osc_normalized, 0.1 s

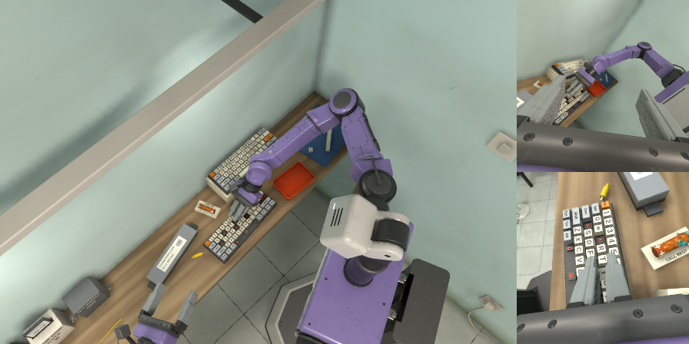R 462 -127 70, 20 68 -71, 96 -28 0, 14. L 433 207 384, 7 -99 -14, -90 -13 41, 94. Base. Camera 157 264 1376, 20 -40 -89, -91 -41 -3

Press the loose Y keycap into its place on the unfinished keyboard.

[0.002, 0.004, -0.003, 0.000, 0.000, 0.000, 0.76, 0.000, 0.000, 0.000, 0.000, 0.000, 0.000, -1.00, 0.000, 0.000, 0.000]
